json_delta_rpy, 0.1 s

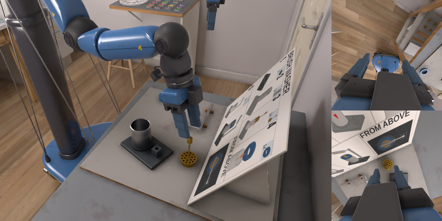R 573 -504 138, 23 -14 -96, -50 -86 0, 42. L 632 87 201, 0 0 -100, 0 -100 0, 94. Base. Camera 567 -976 567, -9 78 -62, 99 11 0

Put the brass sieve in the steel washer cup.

{"right": {"position": {"x": 0.4, "y": 0.0, "z": -0.3}}}
